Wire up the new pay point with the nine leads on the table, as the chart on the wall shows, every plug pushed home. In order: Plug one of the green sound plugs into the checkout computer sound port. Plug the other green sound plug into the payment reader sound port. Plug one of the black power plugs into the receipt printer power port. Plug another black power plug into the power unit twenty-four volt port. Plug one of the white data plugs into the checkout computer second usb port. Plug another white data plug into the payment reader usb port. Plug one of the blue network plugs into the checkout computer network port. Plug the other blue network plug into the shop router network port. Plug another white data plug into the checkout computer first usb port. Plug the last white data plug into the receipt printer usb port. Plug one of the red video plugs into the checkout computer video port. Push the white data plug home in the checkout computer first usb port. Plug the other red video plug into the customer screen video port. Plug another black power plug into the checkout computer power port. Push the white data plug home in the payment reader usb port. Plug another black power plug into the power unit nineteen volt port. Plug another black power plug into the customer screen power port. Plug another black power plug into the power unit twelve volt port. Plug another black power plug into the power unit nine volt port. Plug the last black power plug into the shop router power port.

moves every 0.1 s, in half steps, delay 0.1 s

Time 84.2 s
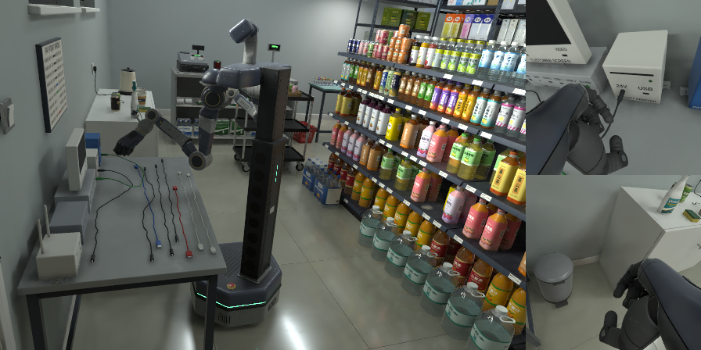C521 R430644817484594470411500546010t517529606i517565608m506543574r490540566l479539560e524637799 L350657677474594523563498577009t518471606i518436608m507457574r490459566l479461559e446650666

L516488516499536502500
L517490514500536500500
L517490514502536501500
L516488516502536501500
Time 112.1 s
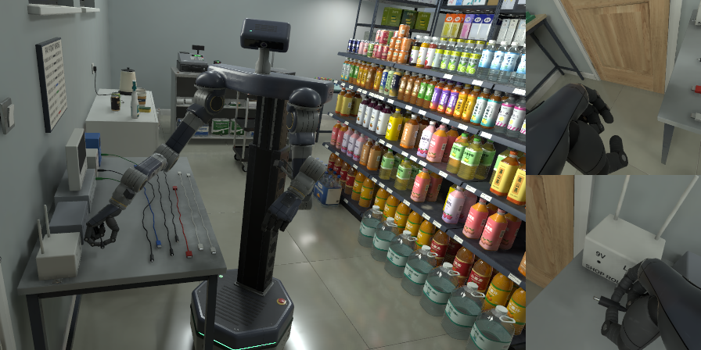C521 R391673505515593467409500459000t518535606i519556607m506545563r490543556l478542551e415632612 L520645510470594515544500590009t518471606i518436608m507457574r490459566l479461559e554649582

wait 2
R500488524500516500500
R501480547500532500500
R502476556500538500500t502509495i502492495
R500476554501538498500t501511494i502490494
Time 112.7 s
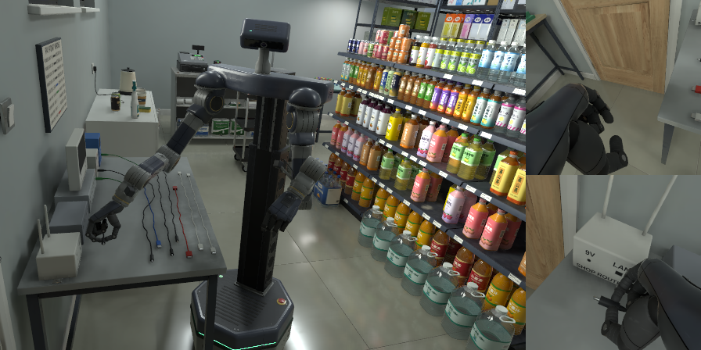C521 R391670512510593466404500473000t518535606i519556607m506545563r490543556l478542551e417635616 L520645510470594515545500590009t518471606i518436608m507457574r490459566l479461559e554649582

R499478553501538498500t502513493i503488493
R499482553501538498500t502515492i503487492e505506506
R496486554503538500500t502517490i503485490
R493490554503538500500t503518489i504484489
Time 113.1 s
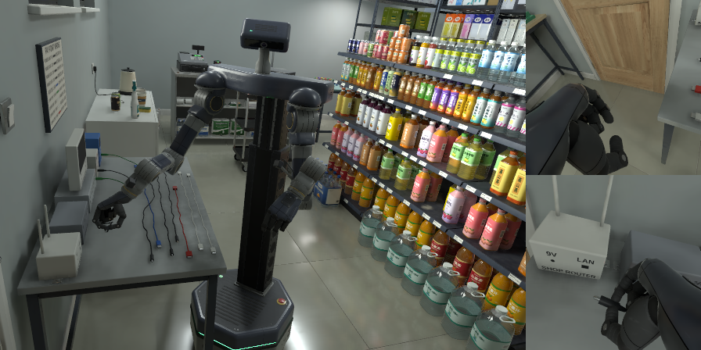C521 R390666523501593464400501501000t518536606i519556607m506545563r490543556l478542551e419637618 L520645510470594515544500590009t518471606i518436608m507457574r490459566l479461559e554649582

R490494555501538498500
R489498556500538500500t502518489
R487500555502538501500
R487498555503538500500
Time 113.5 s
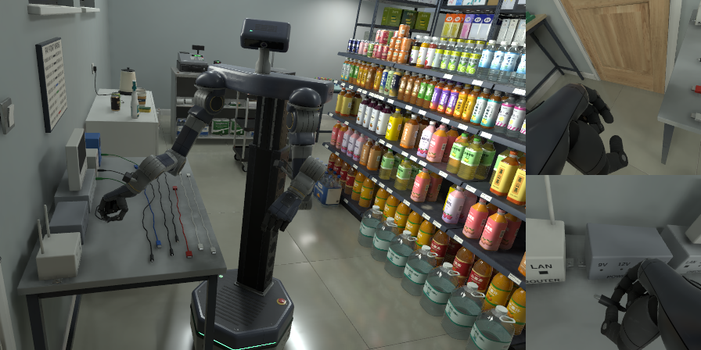C521 R388665535491594466404501529000t519536605i519556607m506545563r490543556l478542551e422640620 L520645510470594515545500590009t518471606i518436608m507457574r490459566l479461559e554649582

R489500553501538498500
R489500553501538498500t502516491i503485491
R490500555501538498500t502515491i503486491
R492502556501536498500t501512493i502488493
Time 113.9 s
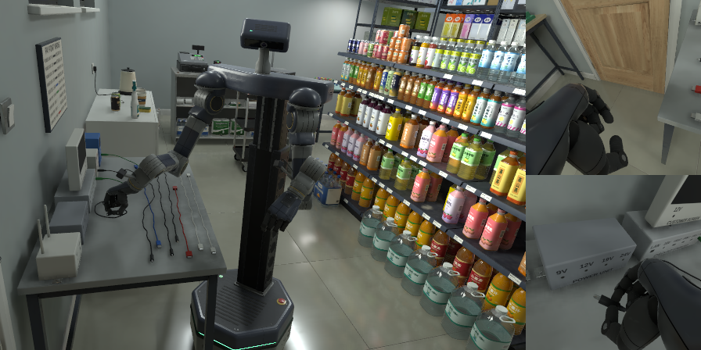C521 R385665546483594471417502555000t519536605i519556607m506545563r490543556l478542551e424641621 L520645510470594515544500590009t518471606i518436608m507457574r490459566l479461559e554649582

R490506555503536500500t501508496i501492496m500501499
R491508553503538500500t501507497e499502504
R493508551500538500500e498502503
R492508549500538500500t501509495i502492495m500500501e508504499
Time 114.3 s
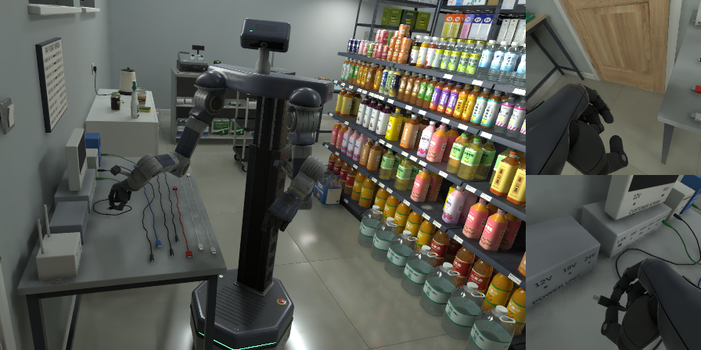C521 R383667558476594477436502577001t518535606i519556608m506546562r490543556l478542551e425642622 L520645510470594515544500590009t518471606i518436608m507457574r490459566l479461559e554649582

R490514537501538498500t501508496i502493496e526504484
R489522522501536498500e535500469
R489528509503536500500e521492461
R488528499503534500500e502484460
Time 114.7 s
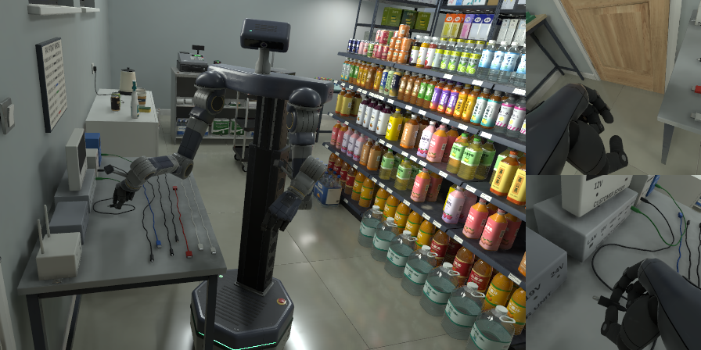C521 R380671565471595485460502592001t519535606i520556608m506546563r490543556l478542551e430642617 L520645510470594515544500590009t518471606i518436608m507457574r490459566l479461559e554649582

R491518499500522500500
hold
hold
hold
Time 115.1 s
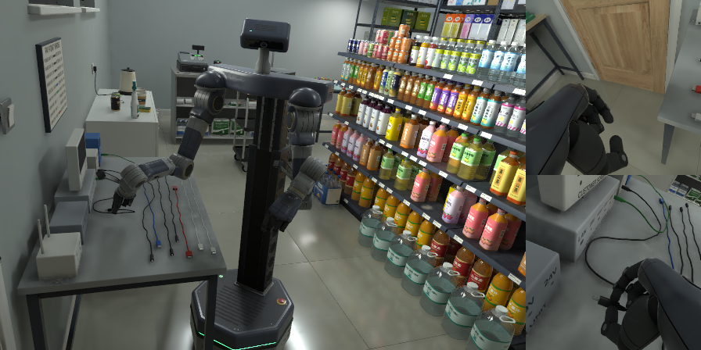C521 R378674565470595490472502596001t519535606i520556608m506546563r490543556l478542551e430640614 L520645510470594515545500590009t518471606i518436608m507457574r490459566l479461559e554649582

hold
R479504492501502498500
R454508484501504498500
R452508485501504498500t501509495i500491495
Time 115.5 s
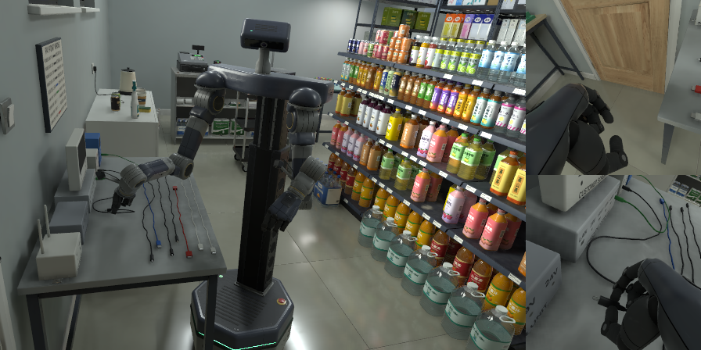C521 R375675564470595491473501596001t519535606i520556608m506546563r490543556l478542551e427638611 L521645510470594515544500590009t518471606i518436608m507457574r490459566l479461559e554649582

R459506488500502497500t502511494i501490494
R467502491t502510495
R476500495t501508496i501493496
R488498499i499492495
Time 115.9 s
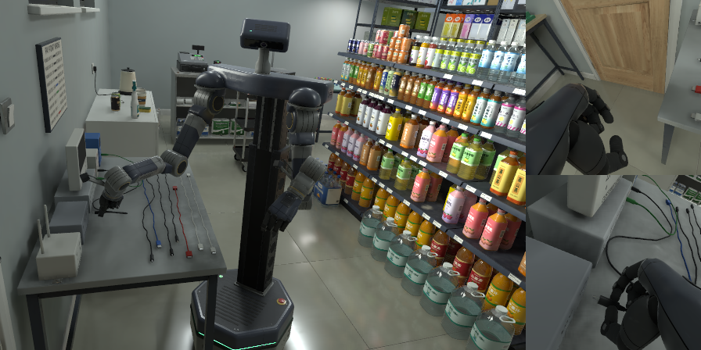C521 R367676561471595491475501597001t519535606i522556608m506546563r490543556l478542551e424634607 L520645510470594515544500590009t518471606i518436608m507457574r490459566l479461559e554649582

Rt501508496
hold
hold
R499500502500496500500
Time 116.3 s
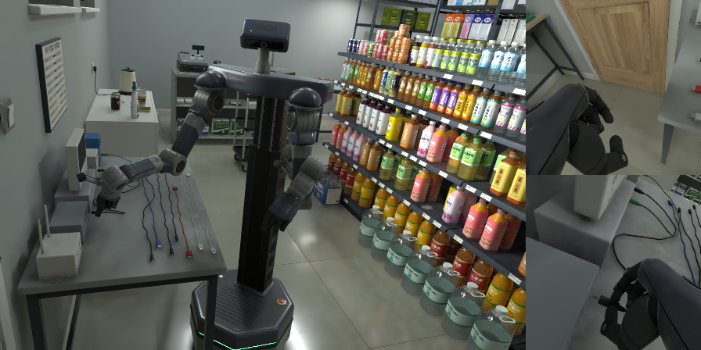C521 R366676560471595491475502597001t519535606i519556607m506546563r490543556l478542551e423634607 L520645510470594515544500590009t518471606i518436608m507457574r490459566l479461559e554649582

R498500503500492500500
R496498502500494500500
R496498499
R496498499
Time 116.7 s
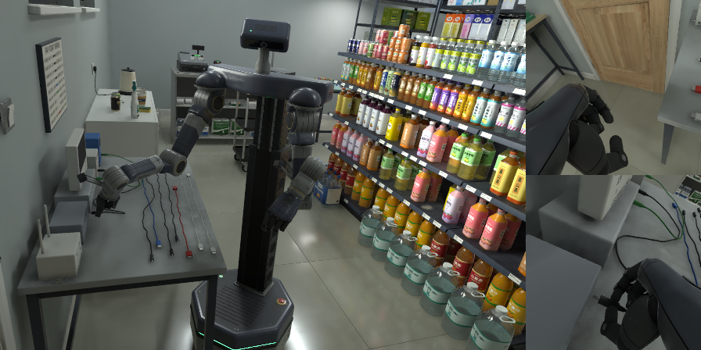C521 R365676560472595490471501596001t519535606i519556607m506546563r490543556l478542551e423634608 L520645510470594515544500590009t518471606i518436608m507457574r490459566l479461559e554649582

R496498499
R494498501
R493498500
R493500500t502510495i501491495
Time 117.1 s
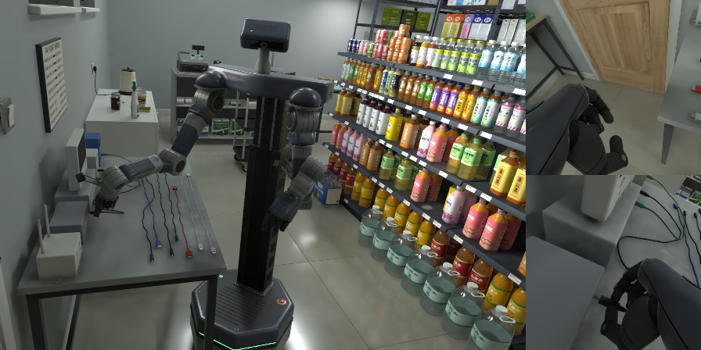C521 R364676560472595490471501596001t519535606i519556607m506546563r490543556l478542551e423633607 L520645510470594515544500590009t518471606i518436608m507457574r490459566l479461559e554649582

R491500499t502512494i501489494
Rt502514492i502487492
Rt503516491i503486491
Rt503517490i503484490
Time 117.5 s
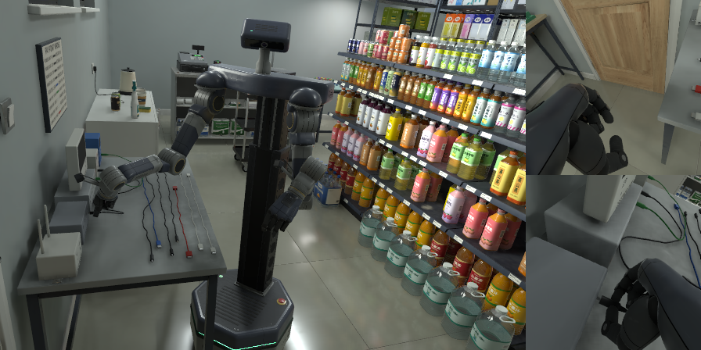C521 R363676560472595490471501596000t518536605i519556607m506546563r490543556l478542551e422633607 L521645510470594515544500590009t518471606i518436608m507457574r490459566l479461559e554649582

Rt503518489i503483488
R493498500t504521487i504481486
R490498500t505526482i506476481
R488496499t505527481i506476480
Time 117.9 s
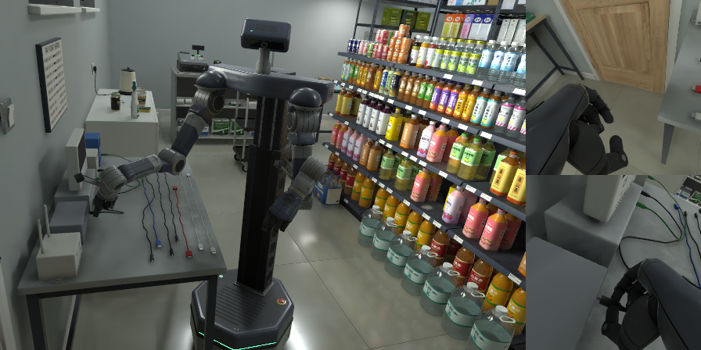C521 R363676560472595490471501596000t518536605i519556607m506546563r490543556l478542551e422633606 L521645510470594515544500590009t518471606i518436608m507457574r490459566l479461559e554649582

R487496498500500500500t505528480i506475480
R485496497
R482496497i507474479
R481496496i507474478
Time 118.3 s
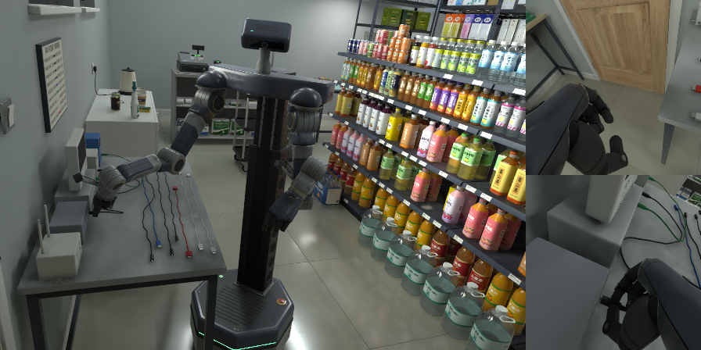C521 R363676559472596491471501596000t517537605i518557608m506546563r490543556l478542551e422632606 L521645510470594515544500590009t518471606i518436608m507457574r490459566l479461559e554649582

R479496495
R479498495t505527479
hold
hold
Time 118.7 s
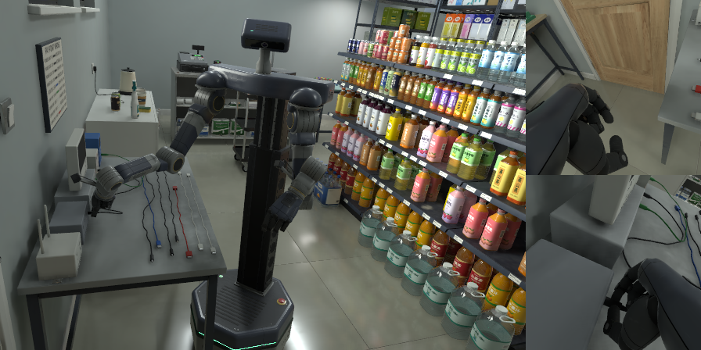C521 R361676559472596491471501596000t516538605i518557608m506546563r490543556l478542551e421631605 L521645510470594515544500590009t518471606i518436608m507457574r490459566l479461559e554649582

hold
R493496503
R501498506
R505498506
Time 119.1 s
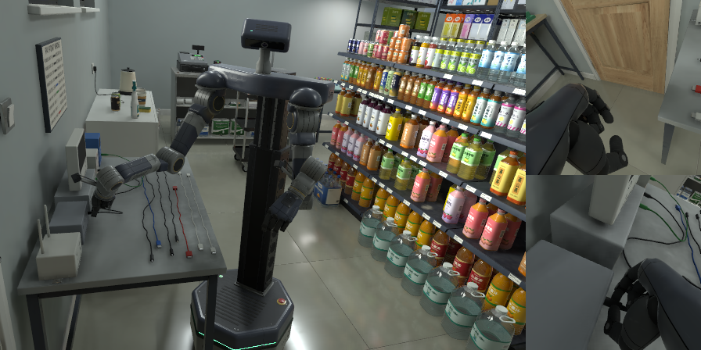C521 R361676559472595490471501596000t516538606i518557608m506546563r490543556l478542551e422632606 L520645510470594515544500590009t518471606i518436608m507457574r490459566l479461559e554649582

R505498506
R505498506t505525481i506474480
Rt505525480
Rt505527479i507474478
hold
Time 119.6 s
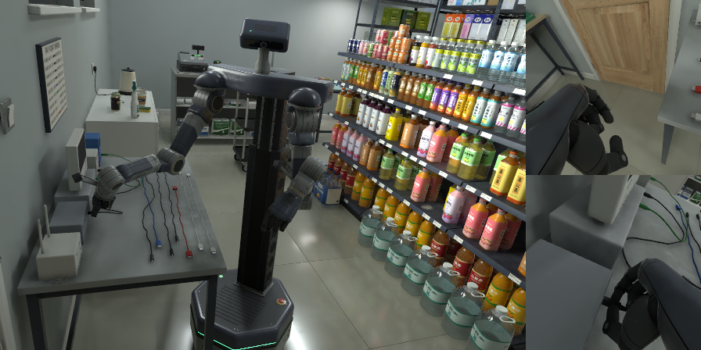C521 R362676559472595490471501596000t517537606i518557608m506546563r490543556l478542551e422633606 L520645510470594515544500590009t518471606i518436608m507457574r490459566l479461559e554649582

R502498504
R498498503
R493498500t503521485i505479485
Rt501508496i502492496
Rt501499500i500501500
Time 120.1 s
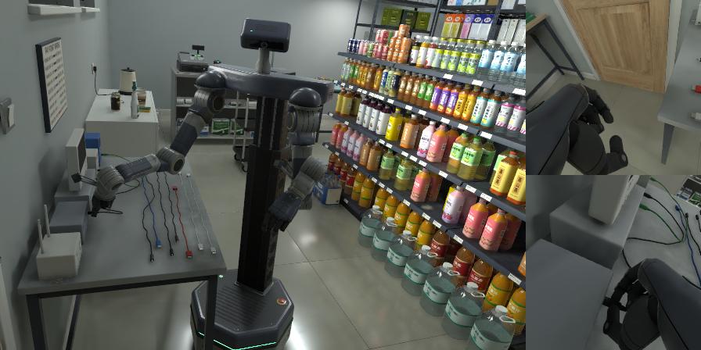C521 R362676559472596490471501596000t517537606i519557608m506546563r490543556l478542551e421632605 L521645510470594515544500590009t518471606i518436608m507457574r490459566l479461559e554649582

R494498501t501498500i500502500
Rt501497500i499503500
Rt500496500i499503500
Rt500493500i499506499m500499505r500498504l500498503
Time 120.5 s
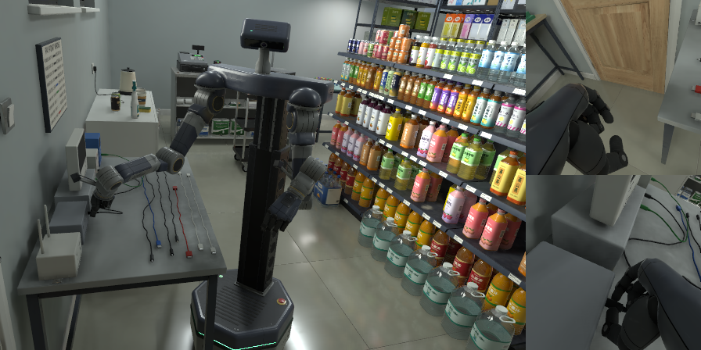C521 R361676559472595490471501596005t517533606i518560608m506546563r490543556l478542551e421632605 L520645510470594515545500590009t518471606i518436608m507457574r490459566l479461559e554649582

Rt500495500m500498507l501497505
Ri500503500m500498507r500498507l501498506
Rt500500501m500500506
R502496501m500500505r500500504l500500504
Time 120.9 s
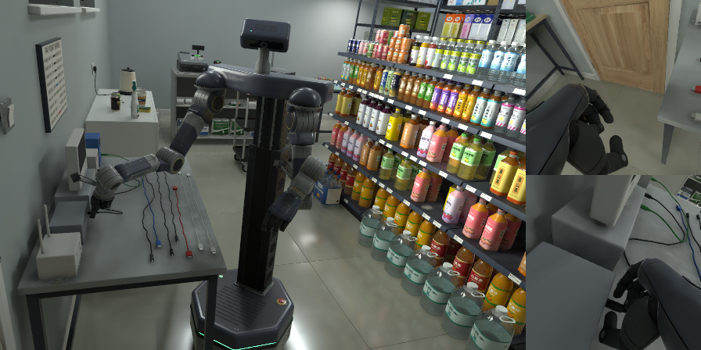C521 R361676559472595490471501596011t517528606i518565608m506543571r490540562l479540557e421632605 L520645510470594515544500590009t518471606i518436608m507457574r490459566l479461559e554649582

R508484503t500501500r500500502l500500502
R517468507r500500502l500500502
R531464512r500500502
R538470515
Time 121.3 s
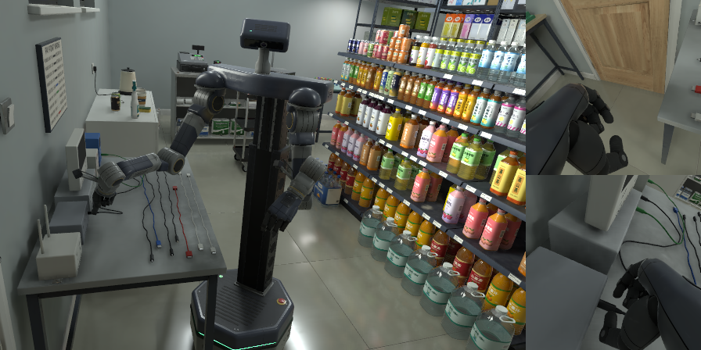C521 R364670560472595490471501596010t517529606i518565608m506543574r490540565l478539559e422633607 L520645510470594515544500590009t518471606i518436608m507457574r490459566l479461559e554649582

R526482511
hold
hold
hold
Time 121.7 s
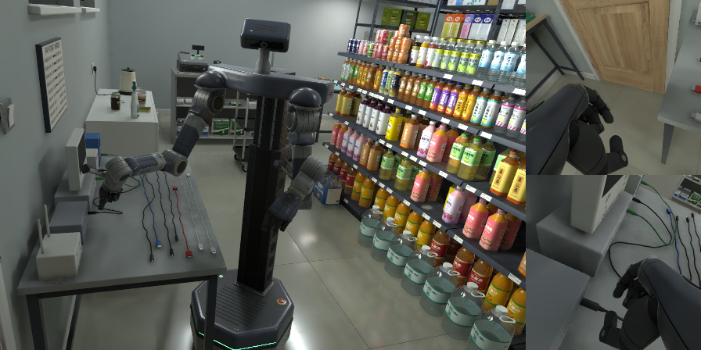C521 R367668561472595490471501596010t517529606i518565608m506543574r490541566l478540559e424635608 L520645510470594515544500590009t518471606i518436608m507457574r490459566l479461559e554649582

R526488504500496500500t500496500i499503499
R553480506500490500500e546524504
R566484501500480500500e564530507
R572492493499472502500i500501500e556528518
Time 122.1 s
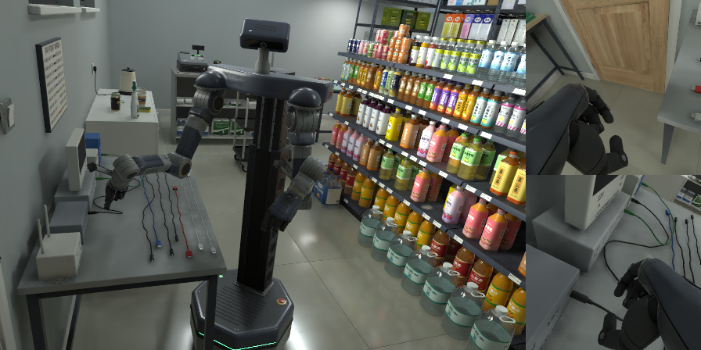C521 R377666561473595488463502593015t517526606i517568607m506544574r490541566l478540559e432639610 L520645510470594515544500590009t518471606i518436608m507457574r490459566l479461559e554649582

R574496487499466502500
R575500485499464502500
R575500485499464502500
R576500483500464500500
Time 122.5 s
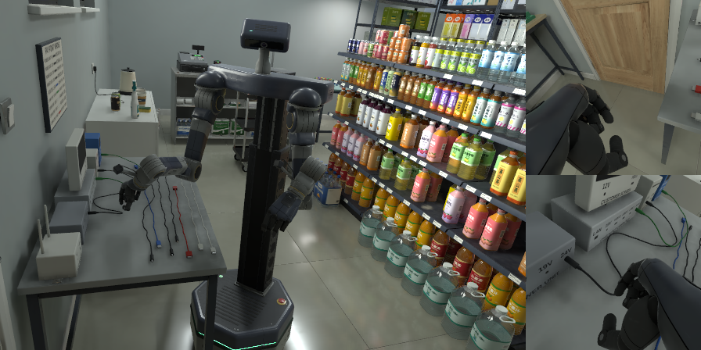C521 R393665558476595480440502580015t517525606i517568607m506544574r490541566l478540559e440644617 L520645510470594515545500590009t518471606i518436608m507457574r490459566l479461559e554649582

R576498483498462499500
R576498483497462500500
R573500484499464502500
R573500484500464500500
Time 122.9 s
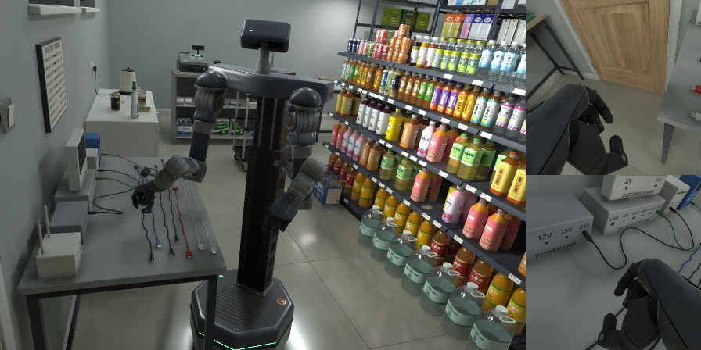C521 R410665553482595473420502560015t517525606i517568607m506544574r490541566l478540559e445647622 L520645510470594515545500590009t518471606i518436608m507457574r490459566l479461559e554649582

R573500484498462499500
R574500482497462500500
R576500483497462500500
R575498485499462502500
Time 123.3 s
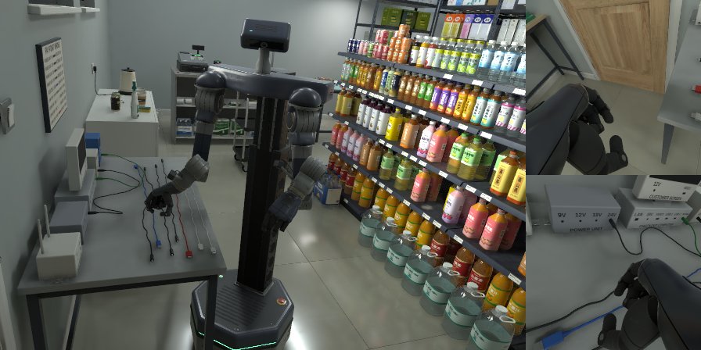C521 R427665549490594468406502534015t517525606i517568607m506544574r490541566l478540559e447648627 L520645510470594515544500590009t518471606i518436608m507457574r490459566l479461559e554649582

R573498484499462502500
R573500484498464499500
R573506484498464499500
R571514484497462500500
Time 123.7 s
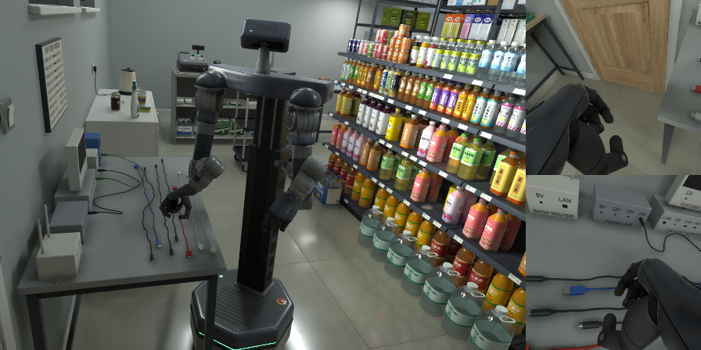C521 R444666545499594466400501507015t517525606i517568607m506544574r490541566l478540559e449649628 L520645510470594515544500590009t518471606i518436608m507457574r490459566l479461559e554649582

R566524484497462500500
R565532485499464502500
R564538487499464502500
R559536486498466499500
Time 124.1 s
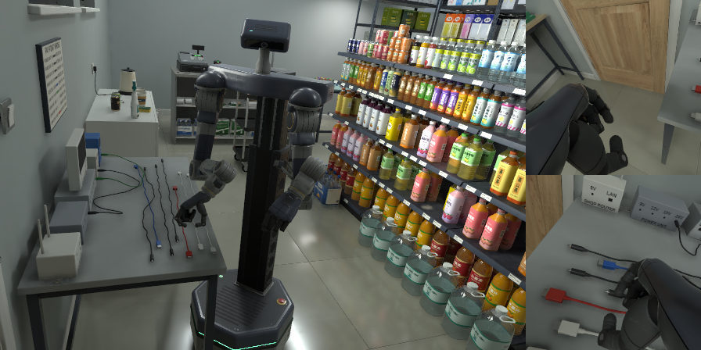C521 R459672541507594466402500479015t517525606i517568607m506544574r490541566l478540559e449650632 L520645510470594515544500590009t518471606i518436608m507457574r490459566l479461559e554649582

R537522492498478499500
hold
hold
hold
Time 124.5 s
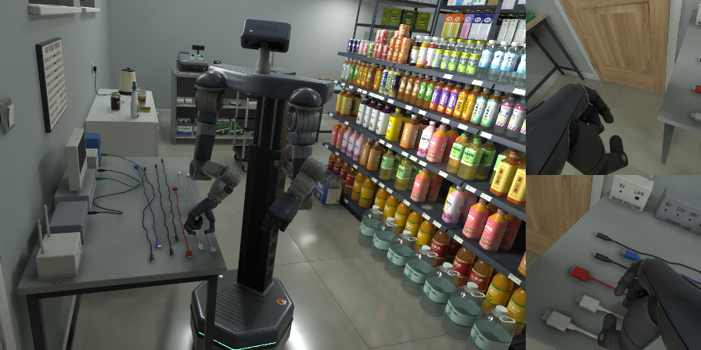C521 R464675540511593466405500469015t517525606i517568607m506544574r490541566l478540559e450650633 L520645510470594515544500590009t518471606i518436608m507457574r490459566l479461559e554649582

hold
hold
R496498502
hold
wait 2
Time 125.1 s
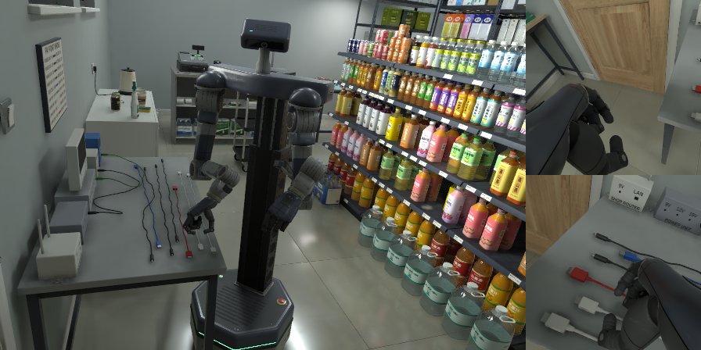C521 R463675540511593466405500469015t517525606i517568607m506544574r490541566l478540559e450650633 L520645510470594515544500590009t518471606i518436608m507457574r490459566l479461559e554649582

R504518484
R509536467
R508540471
R503536485
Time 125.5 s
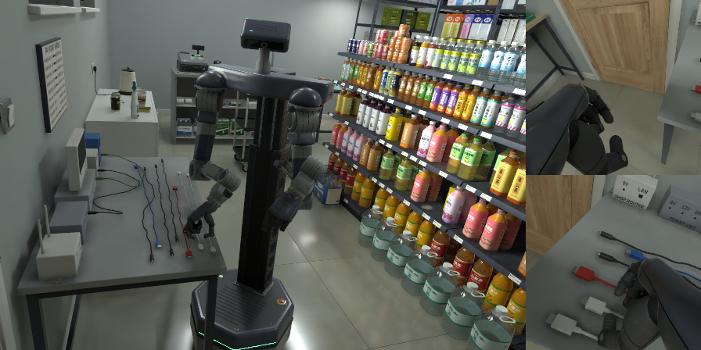C521 R464680535511593466405500470015t517525606i517568607m506544574r490541566l478540559e450649629 L521645510470594515544500590009t518471606i518436608m507457574r490459566l479461559e554649582

R502530497
R502522501
R500516503
Rt500504501i500496501
